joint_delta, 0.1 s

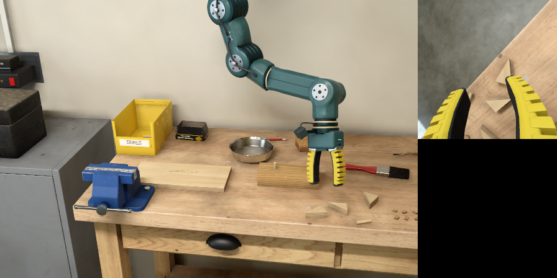R joints -63 -17 25 78 -19 -74 99, 274 256 103, 38 6 -92, -49 -83 -25, 54. Torso joints 573. Base. Camera 1429 208 731, -89 -20 -40, -20 98 -4

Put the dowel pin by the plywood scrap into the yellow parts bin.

R460598471397484525459499 B500500500
